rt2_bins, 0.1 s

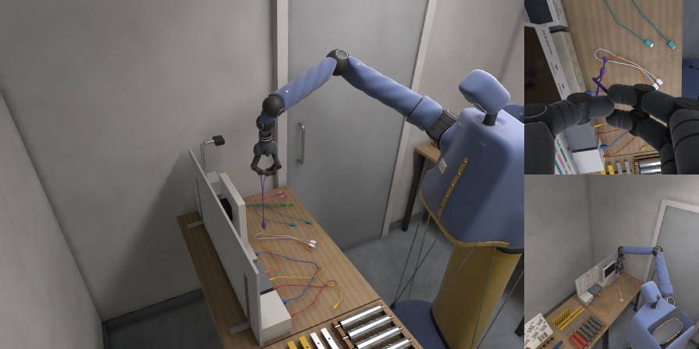R 875 -259 399, -1 2 -100, -100 -8 0, 0, tips 0 -9 159, 15 5 160, -15 5 160. Base. Camera 974 1208 1389, -4 -83 -56, -100 7 -3

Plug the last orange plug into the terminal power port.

0 128 128 128 128 128 128 255 128 128 128 128 128 128 128 128 128 128 128 128
